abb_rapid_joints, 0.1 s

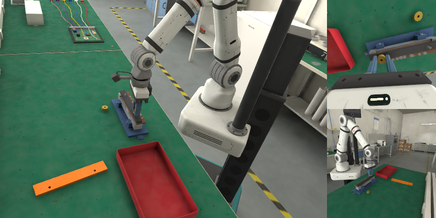R joints -55 17 124 0 38 -167, 302 345 86, 1 1 -100, 67 -75 0, 25. Torso joints 411. Base. Camera -50 1059 689, 26 -77 -59, -89 -42 15
MoveAbsJ [-54.9,17.2,123.5,0.1,38.5,-167.0], vmax, fine, tool0;
g_MoveTo 24.7;
Set_torso [411.3];
Set_base [0.0,0.0,0.0];

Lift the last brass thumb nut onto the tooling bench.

MoveAbsJ [-54.9,16.6,123.5,0.1,39.1,-167.1], vmax, fine, tool0;
g_MoveTo 0.0;
Set_base [0.3,0.0,0.0];
